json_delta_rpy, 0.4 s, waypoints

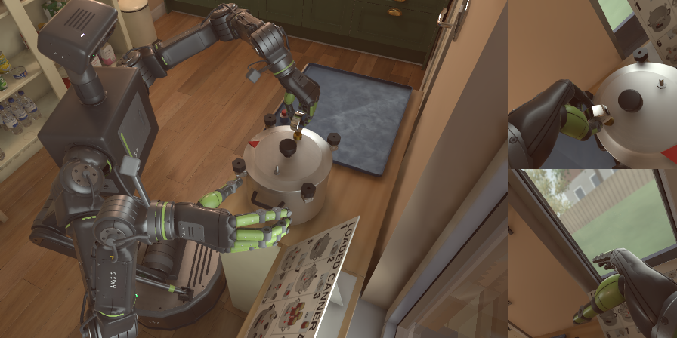R 477 -342 412, 69 68 -25, 72 -66 20, 96, tips 15 -12 123, 21 106 124, 4 106 125, -13 107 122, -28 104 102. L 546 38 242, 0 1 -100, -91 41 0, 9, tips 15 -28 124, 16 -59 125, 6 -45 63, -10 -43 56, -22 -42 51. Base. Camera 525 -684 898, -10 64 -77, 99 10 -4

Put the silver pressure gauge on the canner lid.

{"right": {"index": {"index_x": 0.0, "index_y": -0.1, "index_z": 0.0}, "ring": {"ring_x": 0.0, "ring_y": -0.1, "ring_z": 0.0}}, "left": {"position": {"x": -0.2, "y": 0.2, "z": -3.1}, "grip": 0.00, "thumb": {"thumb_x": 3.0, "thumb_y": -18.0, "thumb_z": -6.0}, "index": {"index_x": 2.3, "index_y": 16.1, "index_z": -6.7}, "middle": {"middle_x": 0.0, "middle_y": -0.1, "middle_z": 0.0}, "ring": {"ring_x": -0.1, "ring_y": -0.3, "ring_z": -0.1}, "little": {"little_x": 0.7, "little_y": 0.9, "little_z": 0.5}}}
